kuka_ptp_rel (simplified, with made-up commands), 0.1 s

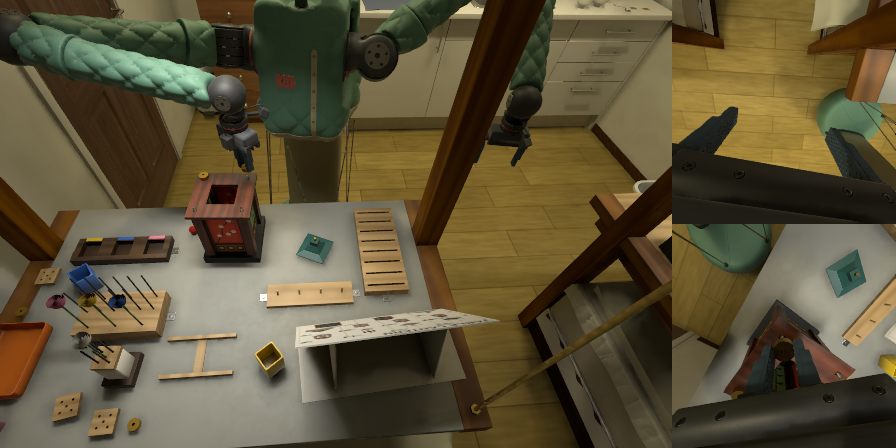R joints 114 45 -104 139 -79 77 -56, 492 -96 271, 4 5 -100, 55 84 7, 24. L joints 33 136 -63 135 107 -51 3, 289 659 205, 0 0 -100, 0 -100 0, 110. Torso joints 651. Base. Camera 1212 206 937, -63 -3 -78, -10 99 3

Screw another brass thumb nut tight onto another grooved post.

R: PTP_REL {A1 0.13, A2 0.03, A3 0.27, A4 -0.11, A5 0.37, A6 0.21, A7 -0.12}
R: GRIP(9.9)
